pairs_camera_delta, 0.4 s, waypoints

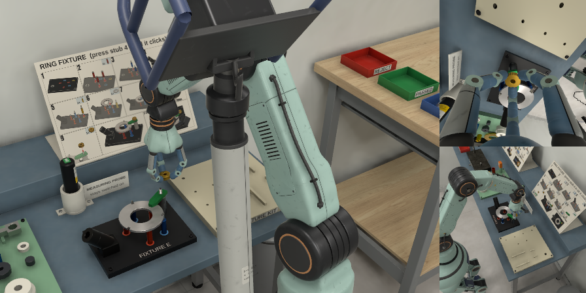R -141 69 1415, -1 82 57, 43 52 -74, 22, tips 0 -19 146, 16 10 147, -17 10 146. Base. Camera 978, 2 -82 -57

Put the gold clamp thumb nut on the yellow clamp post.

position x=-12 y=+21 z=-10 rotation rx=-0.4 ry=-3.7 rz=-2.1 grip=-14 thumb thumb_x=+0 thumb_y=+10 thumb_z=-4 index index_x=-13 index_y=-9 index_z=-7 middle middle_x=+12 middle_y=-6 middle_z=-6 | base forward=+0 left=+0 turn_left=+0.0
